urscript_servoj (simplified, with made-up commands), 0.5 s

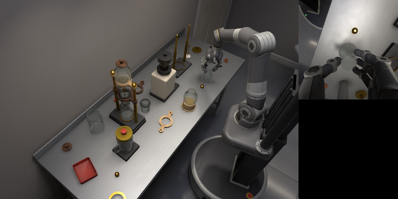R joints 30 11 -20 114 -10 64 -81, 378 -337 892, 4 0 -100, 98 19 4, 42, tips 0 -32 175, 30 25 177, 0 33 178, -30 25 177. Torso joints 602. Base. Camera 260 1011 2064, 26 -59 -77, -91 -41 1
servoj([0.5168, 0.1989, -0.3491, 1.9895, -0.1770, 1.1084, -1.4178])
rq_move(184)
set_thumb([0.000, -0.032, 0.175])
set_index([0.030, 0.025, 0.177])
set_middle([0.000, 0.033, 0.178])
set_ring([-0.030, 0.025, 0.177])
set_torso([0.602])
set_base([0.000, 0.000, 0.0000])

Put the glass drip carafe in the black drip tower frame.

servoj([0.5064, 0.1759, -0.3480, 1.9166, -0.2322, 1.2231, -1.4263])
rq_move(209)
set_thumb([0.000, -0.021, 0.173])
set_index([0.030, 0.022, 0.176])
set_middle([0.000, 0.020, 0.176])
set_ring([-0.030, 0.022, 0.176])
